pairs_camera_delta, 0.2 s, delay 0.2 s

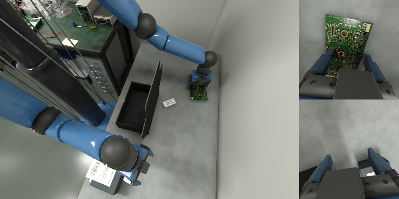R -22 254 520, 26 56 79, -44 80 -42, 94. L 280 -79 836, 4 48 88, -100 -4 7, 84. Base. Camera 733, -4 -48 -88

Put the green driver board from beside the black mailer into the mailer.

R: position x=+0 y=+0 z=+0 | L: position x=+0 y=+0 z=+0 grip=-3
